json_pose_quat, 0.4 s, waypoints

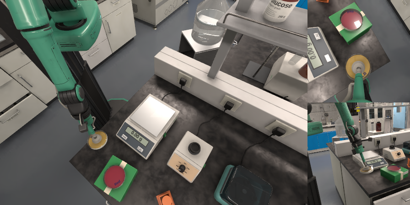R 140 -421 68, 6 -30 -95, -88 -47 10, 0. Camera 413 -638 742, -1 53 -85, 100 -2 -2
{"arm": {"position": [0.140, -0.421, 0.068], "rotation": [0.117, 0.852, -0.500, 0.103], "gripper": 0.000}}

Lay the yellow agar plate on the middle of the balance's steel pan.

{"arm": {"position": [0.167, -0.408, 0.106], "rotation": [0.120, 0.867, -0.470, 0.114]}}
